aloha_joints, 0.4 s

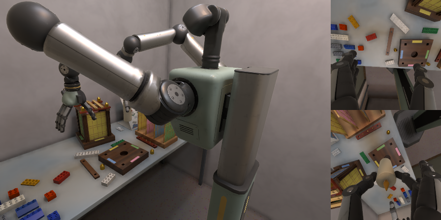R joints 132 -2 -109 93 -67 42 29, 451 78 318, -3 -1 -100, -92 39 3, 36, tips 0 -28 145, 23 81 144, 0 26 146, -23 81 144. L joints 140 45 -136 108 -73 29 -126, 504 313 278, 1 0 -100, 0 -100 0, 126, tips 0 76 145, 23 -74 147, 0 -74 147, -23 -74 147. Torso joints 696. Base. Camera -227 610 604, 58 -74 -34, -77 -63 4
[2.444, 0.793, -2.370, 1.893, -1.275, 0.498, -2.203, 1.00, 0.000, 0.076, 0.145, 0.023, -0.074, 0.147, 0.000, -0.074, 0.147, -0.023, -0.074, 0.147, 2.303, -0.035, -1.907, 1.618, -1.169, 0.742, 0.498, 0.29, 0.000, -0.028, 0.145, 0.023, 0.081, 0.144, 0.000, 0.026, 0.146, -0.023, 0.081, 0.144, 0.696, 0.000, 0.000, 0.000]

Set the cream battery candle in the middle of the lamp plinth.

[2.444, 0.793, -2.370, 1.894, -1.275, 0.498, -2.203, 1.00, 0.000, 0.076, 0.145, 0.023, -0.074, 0.147, 0.000, -0.074, 0.147, -0.023, -0.074, 0.147, 2.184, -0.116, -1.938, 1.604, -1.099, 0.624, 0.480, 0.17, 0.000, -0.015, 0.141, 0.023, 0.080, 0.144, 0.000, 0.006, 0.139, -0.023, 0.080, 0.144, 0.696, 0.000, 0.000, 0.000]
